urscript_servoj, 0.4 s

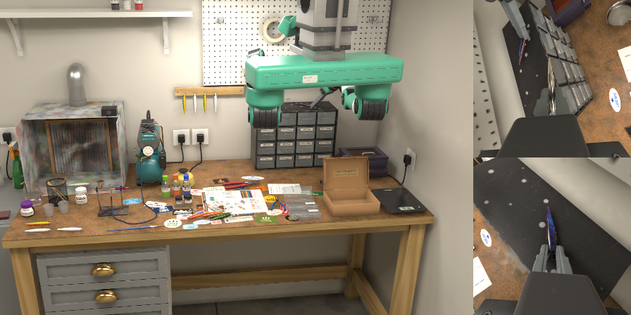R joints 17 73 42 -150 88 135, 630 -265 315, 52 36 -78, 56 -83 0, 13. L joints -14 81 44 -155 97 83, 576 -46 390, 31 -50 -81, -78 35 -52, 10. Torso joints 555. Base. Camera -1528 715 985, 89 -24 -38, -26 -97 1
servoj([0.2929, 1.2738, 0.7367, -2.6262, 1.5435, 2.3600]) # right
rq_move(214) # right
servoj([-0.2417, 1.4155, 0.7759, -2.7114, 1.6940, 1.4557]) # left
rq_move(224) # left
set_torso([0.555])
set_base([0.000, 0.000, 0.0000])

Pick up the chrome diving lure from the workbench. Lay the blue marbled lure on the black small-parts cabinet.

servoj([0.2925, 1.2716, 0.7379, -2.6267, 1.5423, 2.3594]) # right
rq_move(147) # right
rq_move(255) # left
set_base([0.000, 0.000, -0.0003])
